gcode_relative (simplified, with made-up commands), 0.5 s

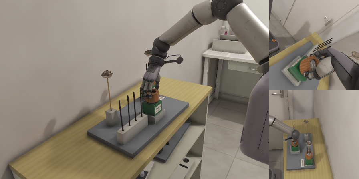R 503 -130 139, 1 0 -100, -8 100 0, 50, tips 12 8 105, 18 70 105, 4 72 105, -11 67 102. Base. Camera 40 543 548, 58 -69 -43, -78 -62 -5

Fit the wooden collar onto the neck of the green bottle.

G91 G1 X1.5 Y3.5 Z-0.4 A-0.3 B0.5 C-54.0 S35.3
